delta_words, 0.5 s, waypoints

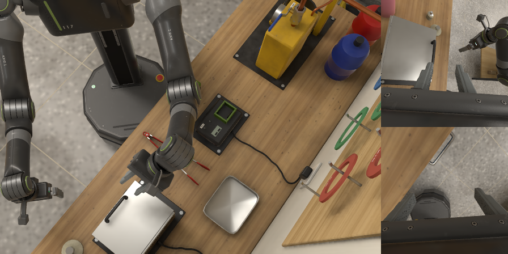R -490 1322 190, 0 100 0, -99 0 -14, 110. L -161 1079 187, -62 74 -25, -73 -42 54, 41. Camera 1418, 0 95 31, 100 0 0

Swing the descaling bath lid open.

R down 47 tipaway 0 L down 48
